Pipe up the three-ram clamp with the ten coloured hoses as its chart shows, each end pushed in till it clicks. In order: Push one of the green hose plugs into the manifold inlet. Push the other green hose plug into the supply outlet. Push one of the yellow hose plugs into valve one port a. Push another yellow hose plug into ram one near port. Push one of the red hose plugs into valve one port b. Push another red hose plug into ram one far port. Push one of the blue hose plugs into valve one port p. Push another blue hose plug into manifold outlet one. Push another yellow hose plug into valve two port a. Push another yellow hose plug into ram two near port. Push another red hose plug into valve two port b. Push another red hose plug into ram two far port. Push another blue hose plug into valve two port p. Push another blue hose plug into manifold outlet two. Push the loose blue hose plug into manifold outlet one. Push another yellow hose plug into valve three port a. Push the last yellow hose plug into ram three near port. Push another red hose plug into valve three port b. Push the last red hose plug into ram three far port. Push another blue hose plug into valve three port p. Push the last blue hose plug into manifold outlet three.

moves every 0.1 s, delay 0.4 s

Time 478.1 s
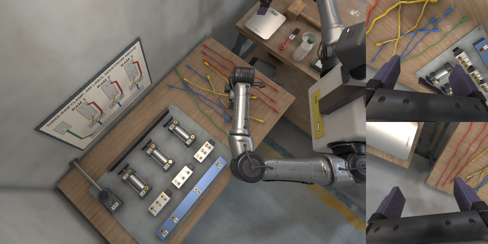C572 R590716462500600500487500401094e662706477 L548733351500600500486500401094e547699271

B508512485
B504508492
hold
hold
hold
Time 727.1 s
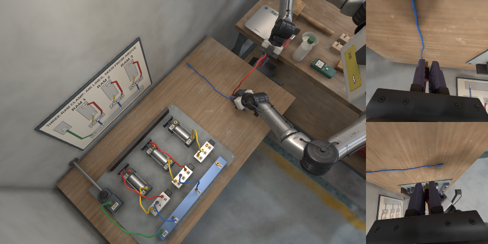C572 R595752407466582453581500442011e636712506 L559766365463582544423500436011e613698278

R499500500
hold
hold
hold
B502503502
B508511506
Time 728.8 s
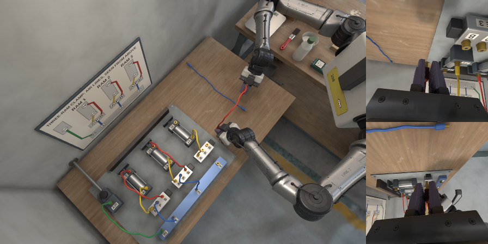C572 R565752360472582449588500453011e593712464 L535766315458582539432499427011e600698236

hold
hold
hold
hold
hold
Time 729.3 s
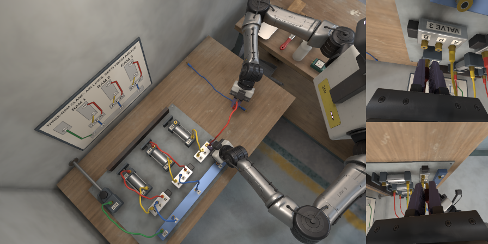C572 R557752349474582449590501456011e583712454 L529766303457582538434500425011e597698226

hold
hold
hold
hold
hold
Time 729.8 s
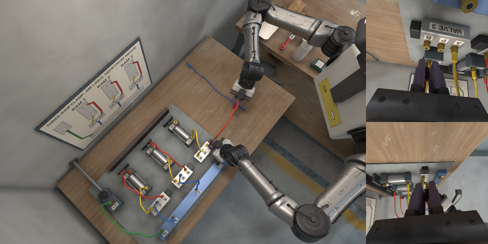C572 R558753350474582449590500456011e583712454 L530766303457582538434500425011e597698226

hold
R484502499 L499502501
R467505497 L498503502
R455506496 L497504503
R450507495 L497504503
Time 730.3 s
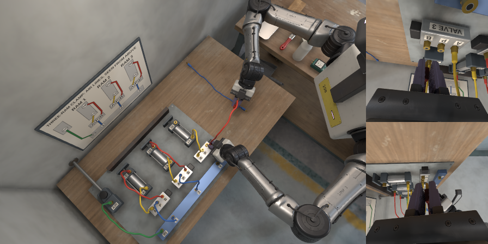C572 R558753350474582449590500456011e583712454 L530766303457582538434500425011e597698226

R448508495 L498505503
R448508495e488501478 L498505503
R448507495 L498504502
R447507496 L497504502
R447508495500500500500 L497504502
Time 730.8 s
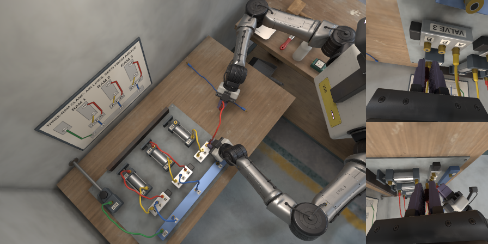C572 R533757347475582449590500456011e578713446 L529769304457582538434500425011e596699227

R447508494 L499504502
R448508493 L499503501
R449509492 L499503501
R454510490 L499503501
R462511488 L500503501
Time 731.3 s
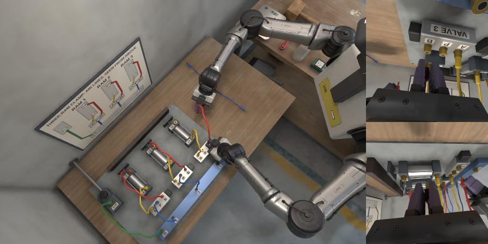C572 R506761344475582448590499456011e572716431 L527771306457582538434500425011e594701229

R477513488 L500502500
R490513490 L500502500
R497509495
hold
hold
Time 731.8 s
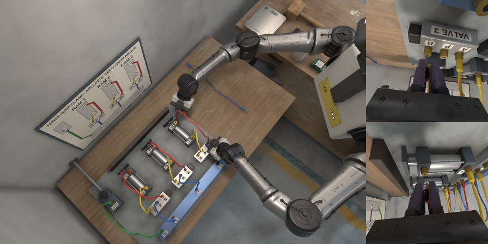C572 R488766339475582448590499456011e568721406 L527772306457582538434500425011e594702229

hold
hold
hold
hold
hold
hold
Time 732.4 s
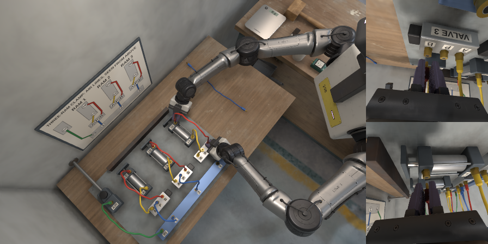C572 R487768338475582449590500456011e568722403 L527772306457582538434500425011e594702230

R501504500 L500504500
R501507500 L501508499
R500508500 L501509500
R500506499e500499498 L501507500
R500507499 L500507500
R499508500 L500508500
R500508500 L499508500
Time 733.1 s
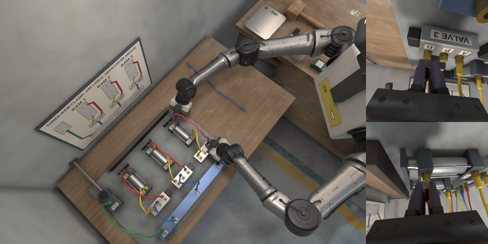C572 R487770338475582449590500456011e569723403 L527775306457582538434500425011e594704230

hold
hold
hold
R501507501 L500507500
R501511502 L500511499
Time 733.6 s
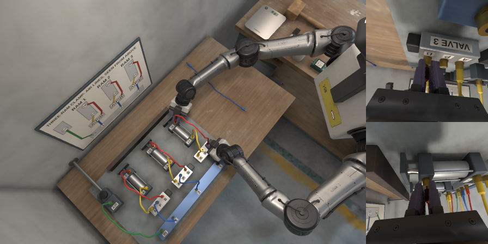C572 R487773338475582448590500456011e569723402 L527777306457582538434500425011e594705230

R501514502 L501514499
R501516503 L501516499
L501514499498499498500
R502511503 L502512498
R502511504
R502510504 L502510497
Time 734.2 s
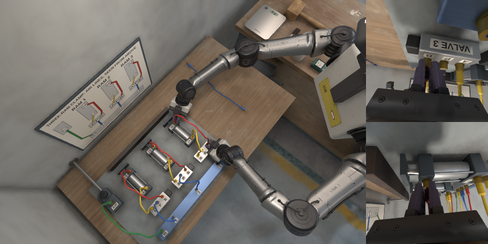C572 R487774338475581447590500456011e569725403 L527779306456580539434500425011e594707229

R501504502 L501504499e497496504
R500498500 L499498500e496491505
R500497500 L499497500
hold
hold
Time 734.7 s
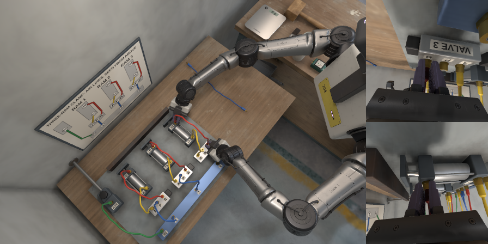C572 R487774338475581447590500456011e569725403 L527779306456581539434500425011e594707230

R500497500500500500510 L499497500501500501510
R500497500500500500508 L499497500501500501508
hold
hold
R500499501 L502501499
R502498503 L507496494
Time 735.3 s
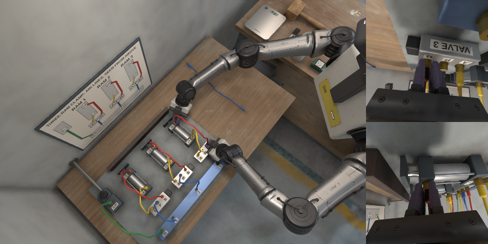C572 R487774338474582449590500456011e569724402 L527779306457582538434500425011e593705231

R504496506 L513489489499500499500
R505493510 L521481490498500498500
R506491512 L527478496498500497500
R507488515 L529478510496500495500
R508486515 L530482524493500492500
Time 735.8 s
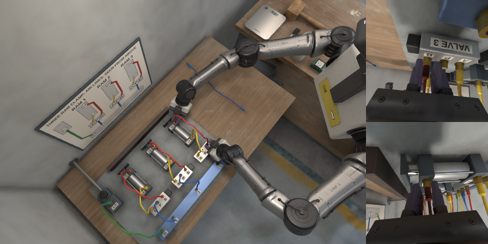C572 R488772339474582449590500456019e569724405 L530775304457582537434500425019e595703228

R507482515 L529485534492500491500e483478525
R505480513 L528486536492500491500
R504479509 L526487534492500491500
R503482505e500489509 L524489530493501492500
R502489502e500491505 L515494519496501495500
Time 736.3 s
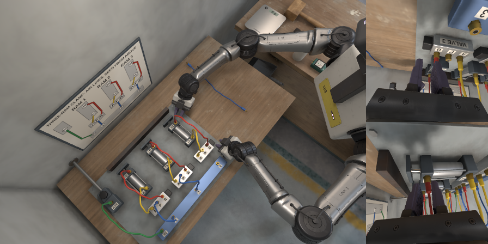C572 R491766346474582449590500456019e569721417 L544765310465589530435500424019e595694229

L506498507498500498500
hold
R500501499
B500501499
R500500500 B503504490
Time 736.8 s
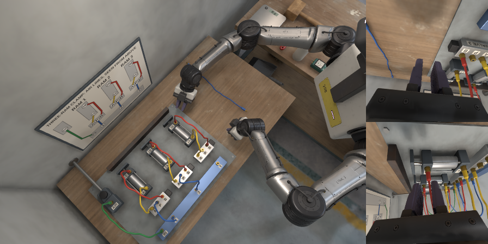C572 R493758349474582449590500456019e569716422 L554761323475595521434500425019e589688240

B510510474
B517517456
B522523443
B525527435
B524528434
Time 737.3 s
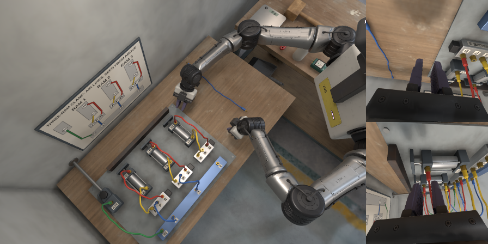C572 R492759352473582450588500453019e571716423 L552761325476595522432500427019e584688241

B520527439
B515523451
B509515467
B504506485
hold
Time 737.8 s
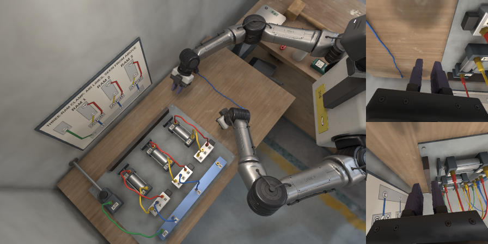C572 R486758377463582456577500436019e579716430 L540761337481595526419499442019e552688250

hold
hold
hold
hold
hold
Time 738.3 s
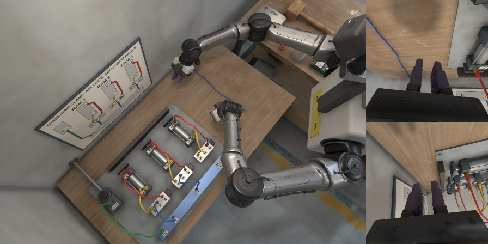C572 R487758386460582459572500430019e582716432 L537761343483595527414500449019e544688253

hold
hold
R502502505503496497517 L504501501497499498517
R504504510507491494500 L508503502495498496500
R505506514509488492500 L512504504492497495500
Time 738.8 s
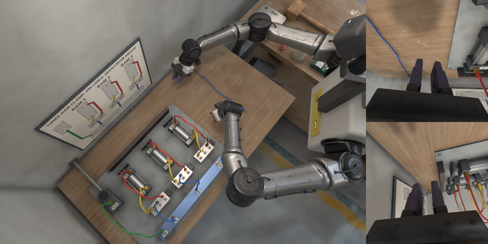C572 R487758386460582459572500430019e582716432 L537761342483595527414500449019e544688253

R506507516511487491500 L514505505491497494500
R506507516512486492500 L515504505490497493500
R506506516512486492500 L515505505490497493500
R506506515513487493500 L515505505490496493500
R506506515513487494500 L515505505490496493500
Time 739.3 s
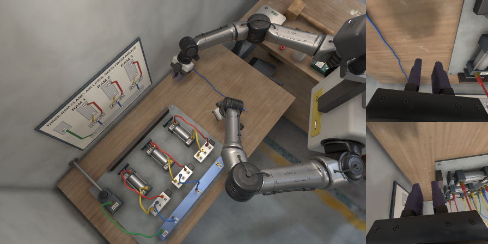C572 R489761391475590464582500442029e579714427 L541762344489598517416500445032e544687260

R505506515513486494500 L515504505490497493500
R505506514514486495500 L515504505490497493500
R505505514514487496500 L515505505490496493500
R506505514514487496500 L515505505490496493500
R506506514514486497500 L515505505490497492500
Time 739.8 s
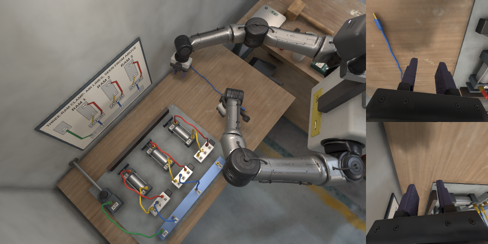C572 R492764400495599484594500467036e575712419 L550765347503600497420500440036e543688271

R506506513515486498500 L514504505491497492500e502504522
R506505513515487498500 L515504506491497492500e502505520
R506504512514487499500 L515504506491496492500
R506504512514486500500e503493510 L515504506491496492500
R507505512514486500500 L514504505491497492500
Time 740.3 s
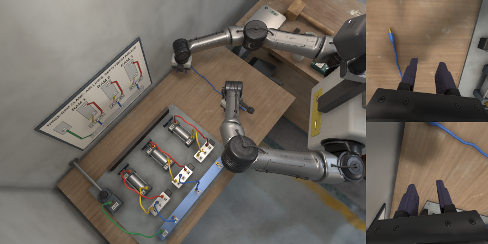C572 R494767407500600507599500489036e574711416 L557767349515597482424500435036e543691282

R507504511515486501500 L514503506491497492500
R507503510514487502500 L514503506491496492500
R508503510514487503500 L514503506491496491500
R508504510514486503500 L514504505491497491500
R508503509514486504500 L514503506492497491500
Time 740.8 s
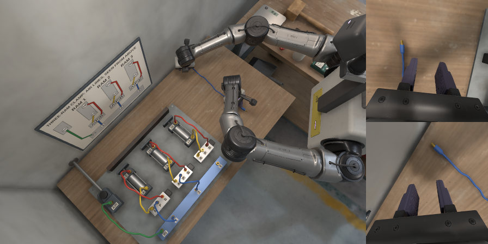C572 R498769413494594535599500516036e576708421 L565769353532589467429500430036e544696292

R509503509513487505500 L514504506492497491500
R509503509513487505500 L514504506492496491500
R509504510513486506500 L514505506492496491500
R507505510512486507500 L513507506492497491500e506514513
R507507511512487507500 L513510505492497491500
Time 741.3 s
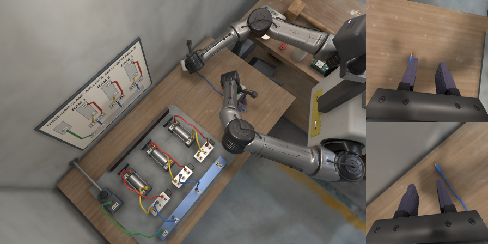C572 R502771418477581553592500540036e580705429 L572771356548576457433500426036e546703300

R505511514512487508500 L513513505493497492500
R502515516511487508500 L511517505494497493500
R497519517508490506500 L507517503496498495500
R493519516505494504500e506519506 L504516502
R494512510502497502500e505516505 L501509500499500499500
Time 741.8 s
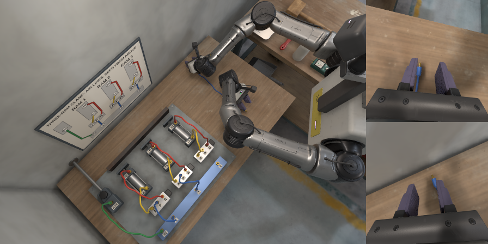C572 R506775425453564561579500561036e584704437 L579776359562561451438500422036e549712307

R498505504
L500500500
L499500500
hold
hold
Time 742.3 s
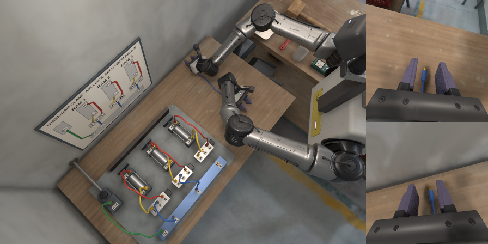C572 R504781430445557560574500568036e587710440 L581781359565557450439500421036e551719309

R499509503500498500483 L500510500500500500483
R499518505500496500500 L500518499
R500520504500496500500 L501520499500501500500
R500516501 L501516499
R499512500 L500512500e503504504
R499509500 L500509500
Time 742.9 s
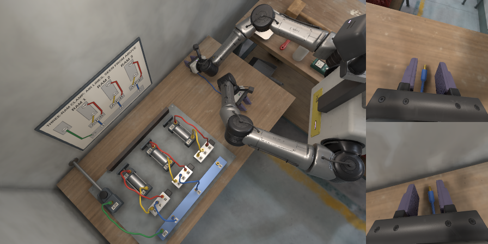C572 R503786431443557559572500570036e587712440 L581786359565557450439500421036e552721310

hold
hold
R501502500500500500481 L500503500501500501481
hold
hold
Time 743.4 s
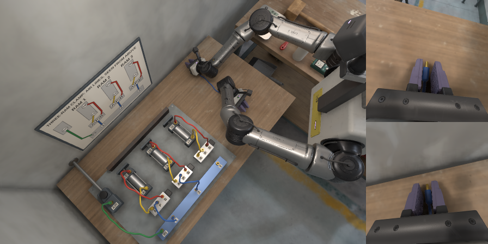C572 R503790431442557558571500571019e587716439 L581790359565557449438500421019e553724311

hold
hold
hold
hold
hold
R500493498495500496500 L500496500503499503500
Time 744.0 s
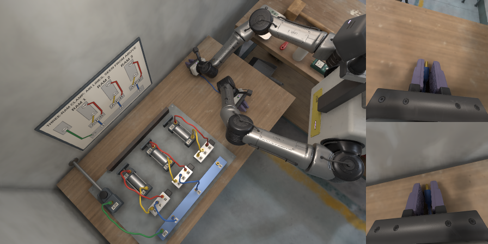C572 R503790432442557558571500571012e587716439 L581790359564557449438500422011e553724311

R502483496491501491500 L500489500506499507500
R503474493488502488500 L498481499508500510500
R504472488487503488500 L496478498509501511500
R507473483486505488500e500476502 L494478495509501511500
R510475477486507488500 L494479493509501511500
R512477471486509488500 L493481491510501512500
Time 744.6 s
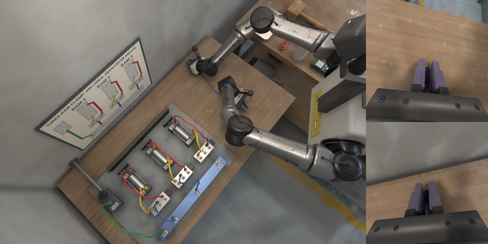C572 R504786430448566554571500570011e588710441 L581787359561564453439500421011e550718308

R514479468487510489500e497494497 L491483489510501512500e493469480
R516482464488512491500e495491493 L489484486510502511500e496481489
R518485461488513492500 L488485484509502511500e495472476
R519486457488514493500 L486488480510502511500
R520487455488514494500 L482489477510503511500
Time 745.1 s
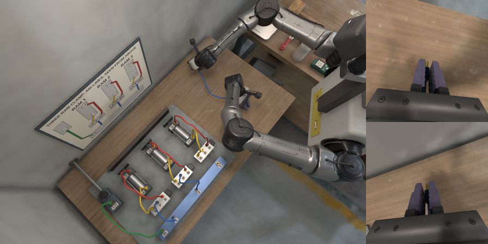C572 R509772419469587539579500561011e587702441 L578777356544583464437500422011e545702298

R520490454488515494500 L481492474510504511500
R521491455488515495500 L481493473510504511500
R521492456488514496500 L481494473510503510500
R521493457487514496500e497501495 L481495474509503510500e501485462
R520494457487514496500 L481495475510503511500e503486461
